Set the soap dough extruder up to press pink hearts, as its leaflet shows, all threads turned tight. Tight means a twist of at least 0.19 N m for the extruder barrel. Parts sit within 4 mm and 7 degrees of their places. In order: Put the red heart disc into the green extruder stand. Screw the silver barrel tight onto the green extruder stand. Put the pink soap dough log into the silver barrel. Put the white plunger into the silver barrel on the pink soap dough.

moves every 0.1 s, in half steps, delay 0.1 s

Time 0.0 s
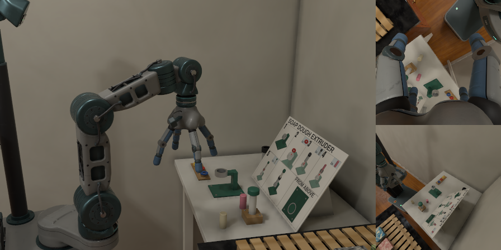C518 R496614521500600500462500592160t500407658i593500658m500593658r407500658e435572490

hold
R500494500
R500480500e500482500
R500464500e500464500
R500454500e500456500
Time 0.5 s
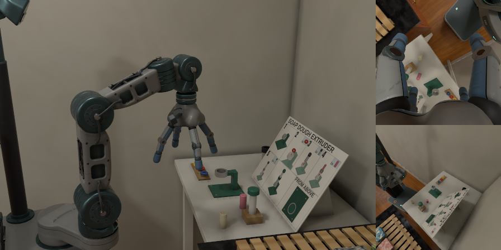C518 R496610521500600500462500592160t500407658i593500658m500593658r407500658e435568490

R500454500e501458502
R500462500e500458500
R500476500e496466497
hold
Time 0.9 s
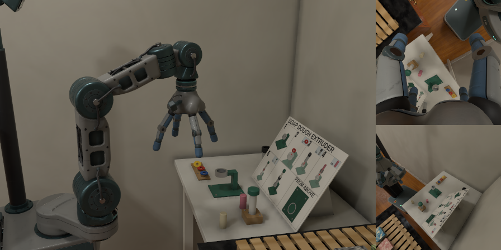C518 R496602521500600500462500592160t500407658i593500658m500593658r407500658e435560490

hold
hold
hold
hold
B500500503
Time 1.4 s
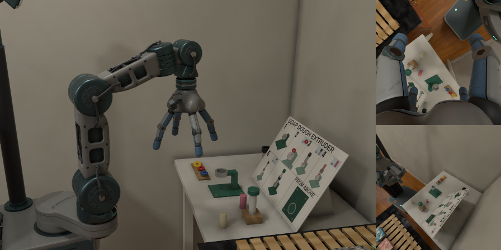C518 R496602521500600500462500592160t500407658i593500658m500593658r407500658e435559490

B500500513
B500500528
R499500503 B500500544
B500500556
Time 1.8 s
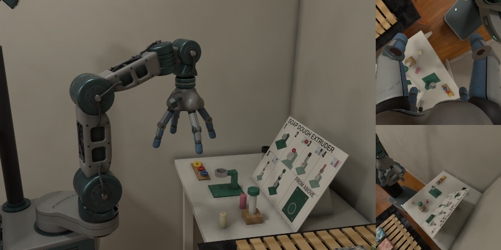C518 R494602530500600500455500589160t500407658i593500658m500593658r407500658e436559494

R499500503 B500500563
B500500567
B500500569
B500500567
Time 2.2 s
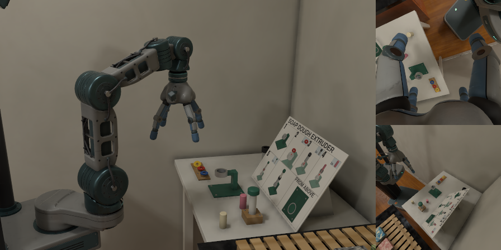C518 R487602552500600500437500578160t500407658i593500658m500593658r407500658e437559505

B500500560
B500500550
B500500537
B500500523
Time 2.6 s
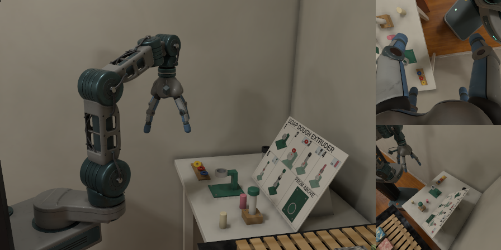C518 R479602568500600500426500567160t500407658i593500658m500593658r407500658e437559513

R502500499 B501500508
R503500496 B507500497
B518500490
B530500486
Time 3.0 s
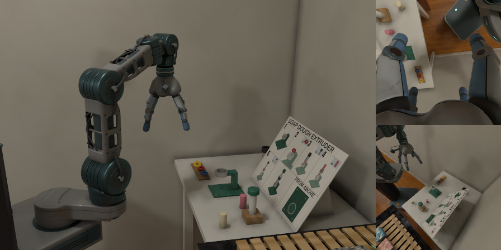C518 R481602570500600500425500567160t500407658i593500658m500593658r407500658e439559516

B541499482
B550499478
B556499477
B560499475
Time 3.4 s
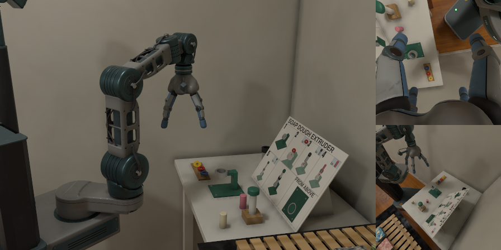C518 R499602580500600500430500571160t500407658i593500658m500593658r407500658e454559529

B563498473
B562498473
B559499476
B554499479
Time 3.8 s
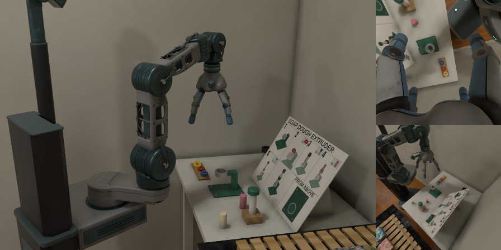C518 R524602590500600500436500577160t500407658i593500658m500593658r407500658e475559543

B546499480
B536499484
B525500491
B513500496
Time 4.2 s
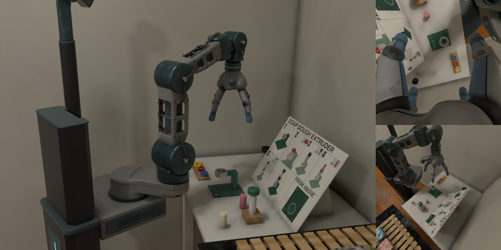C518 R540602596500600500440500580160t500407658i593500658m500593658r407500658e488559551

hold
hold
hold
R501500502
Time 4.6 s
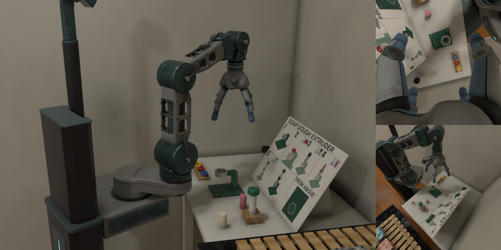C518 R540602596500600500440500580160t500407658i593500658m500593658r407500658e488559551

hold
hold
R492518511500494500500t500512500i488500500m500488500r512500500
R482538524500490500500
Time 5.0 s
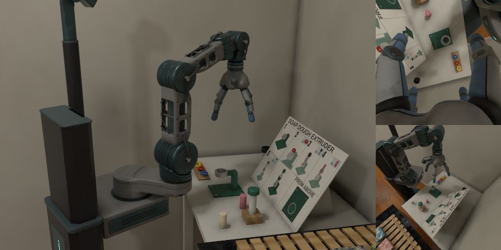C518 R540603597500600500439500579160t500410658i591500658m500591658r409500658e488559551

R471558538500488500500t500511499i489500499m500489499r511500499
R467574547500488500500t500510499i490500499m500490499r510500499
R463584553500486500500t500512500i489500500m500489500r511500500
R459586555500486500500t500513500i488500500m500488500r512500500
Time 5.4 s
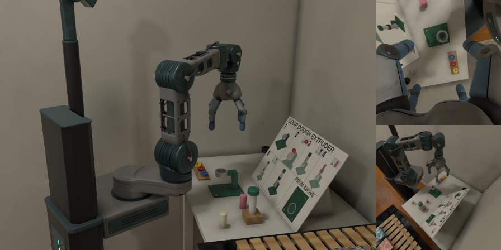C518 R533619606500600500432500573130t500426657i575500657m500575657r425500657e487559551

R458586555502488499500t500513500i488500500m500488500r512500500
R459588555502488499500t500512500i488500500m500488500r512500500
R461588554502488499500t500512500i488500500m500488500r512500500
R460588556501488502500t500512500i488500500m500488500r512500500
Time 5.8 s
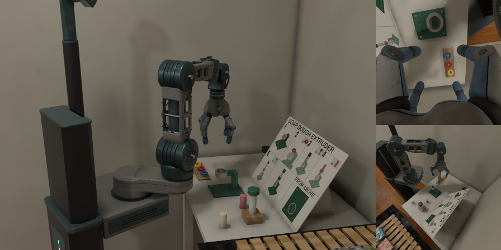C518 R524638618501600499425501566100t500442657i561500658m500561658r439500658e489559556

R459586555501488502500t500512500i488500500m500488500r512500500
R461588554502488499500t500512500i488500500m500488500r512500500
R462586551502488499500t500512500i488500500m500488500r512500500
R466582545503486501500t500512500i488500500m500488500r512500500
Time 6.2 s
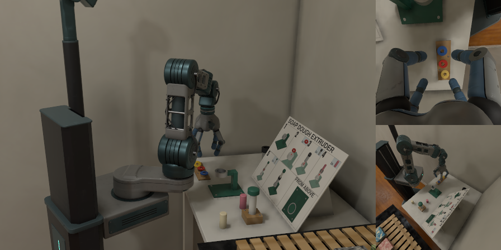C518 R516657629500600499419501559070t500458657i547500658m500547658r453500658e493560569

R474568534503486501500t500511500i488500500m500487500r512500500
R485548520502488499500t500505500i488500500m500488500r512500500
R494526510t500503500i494500500m500494500r506500500
Ri499500500m500499500r501500500
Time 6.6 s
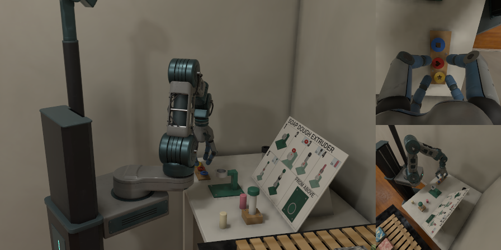C518 R512668634500600499415501552047t500467657i534500658m500534658r466500658e494562578

Rt500506499i494500498m500494498r506500498
Rt500501500i499500500m500499500r501500500
R500502500t500503499i493500498m500493498r507500498
R502512499t500498501i500500501m500501501r500500501
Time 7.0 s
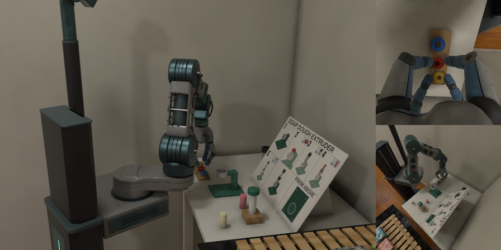C518 R512668634500600500415500552041t500470657i531500657m500531657r469500657e494562578

R502526499
R502532499i502500501m500502501r498500501
R500528500t500506500i495500500m500495500r505500500
R500518500t500503499i498500499m500498499r502500499
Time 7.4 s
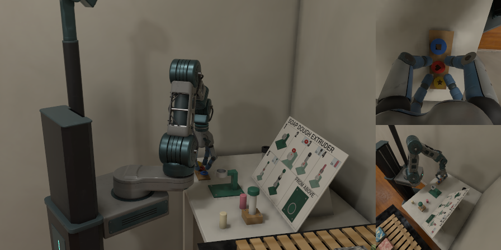C518 R512674634500600500415500552041t500470658i530500658m500530658r470500658e496563581

R500508500t500505498i493500498m500493498r507500498
Rt500505500i495500500m500495500r505500500
Rt500504501i497500501m500497501r503500501
Rt500501501i497500501m500501501r500500501
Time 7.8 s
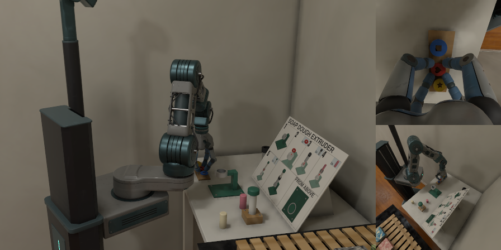C518 R512675634500600500415500553030t500476658i525500658m500525658r475500658e496563582

Rt500501499i497500499m500497499r503500499
R499498498t500503497i495500497m500494497r505500497
R502482495t500502498i497500498m500495498r504500498
R507460486m500497498
R517444461t500501500i498500499r502500499
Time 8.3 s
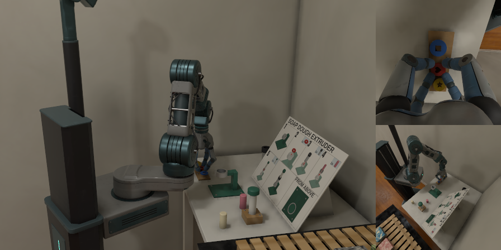C518 R512672633500600500415500552029t500476657i524500657m500524657r476500657e495562578

R526440434
R533446416i497500499r503500499
R537452410t500503499i496500498m500496499r504500498
R537458405
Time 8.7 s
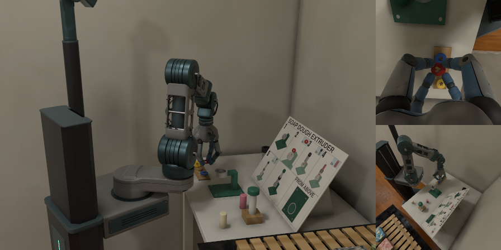C518 R518660619501600501415500552030t500476657i524500657m500524656r476500657e491560559

R538462402
R539470404498500501500
R535478410
R527496432r504500499
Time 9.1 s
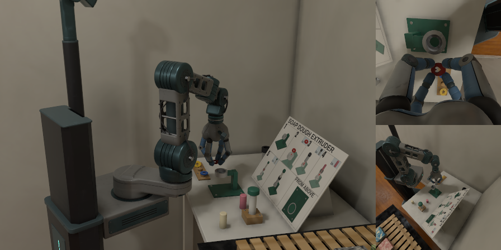C518 R526652599500600501415500552029t500476657i524500656m500524657r476500656e484560545

R517512457
R508512481
hold
R500500500
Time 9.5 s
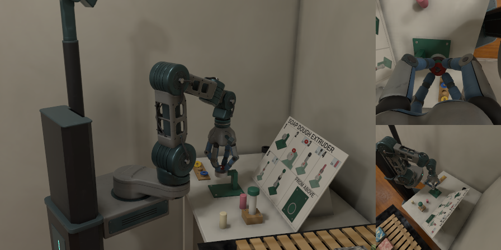C518 R530654590500600500415500552029t500476657i524500656m500524657r476500657e483560543

hold
hold
hold
R502504499
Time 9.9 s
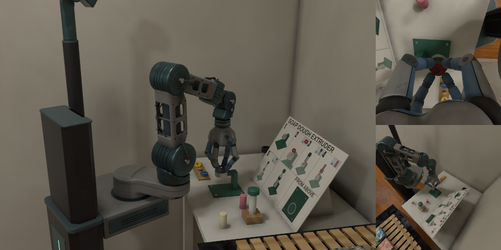C518 R530654590500600500415500552029t500476657i524500656m500524657r476500657e483560543

R502510499
R502510499
R500508500t500502499i497500499m500497499r503500499
Rt500501500i499500500m500499500r501500500
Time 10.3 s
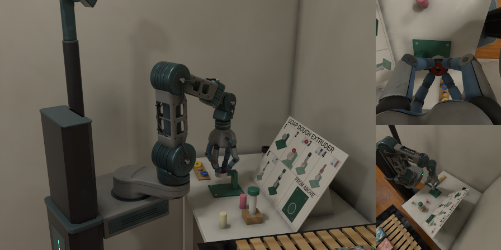C518 R530656590500600500415500552029t500476657i524500656m500524657r476500657e484559544

Rt500499500i501500500m500501500r499500500
Rt500496500i503500500m500503500r497500500
Rt500496500i504500500m500504500r496500500
hold
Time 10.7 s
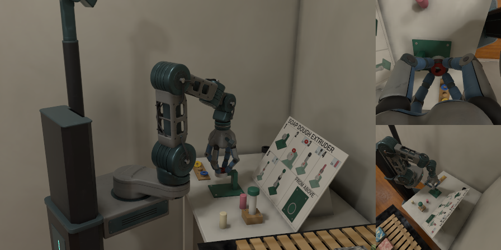C518 R530656590500600500415500552035t500473657i527500657m500527657r473500657e484559544

Rt500497500r497500500
Ri502500500m500502500
hold
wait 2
R507486510500490500500t500494501i506500501m500506501r494500501
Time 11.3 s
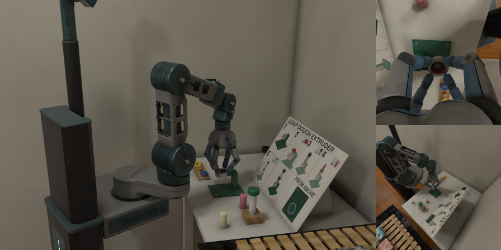C518 R530656590500600500415500552041t500470657i530500657m500530657r470500657e484559544

R516474524500482500500
R531474547500478500500m500505500r495500500
R546480569500478500500
R555488583500478500500e558508567
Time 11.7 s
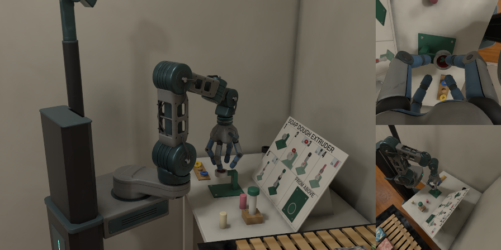C518 R535651597500600500409500541052t500464658i535500658m500535658r465500658e489560551

R556492586500478500500i501500500e560512571
R557494584500478500500
R561494586501478497500
R564496585501478497500
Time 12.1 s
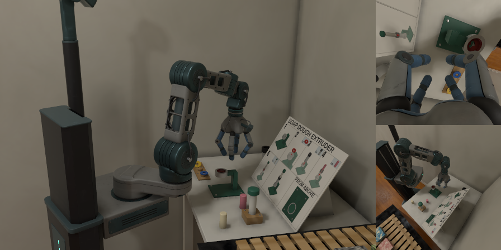C518 R547649616499600499403499525053t500464658i536500658m500536657r464500657e502563568

R565494582502480499500
R567494581502480499500
R569496580501478497500
R572496577501478497500
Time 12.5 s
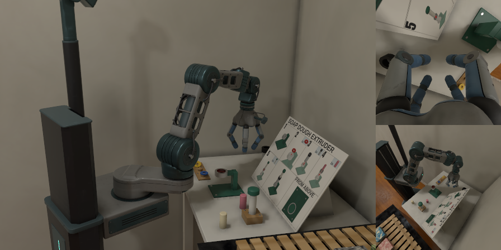C518 R561648633499600500400499510053t500464658i536500658m500536657r464500657e514570585

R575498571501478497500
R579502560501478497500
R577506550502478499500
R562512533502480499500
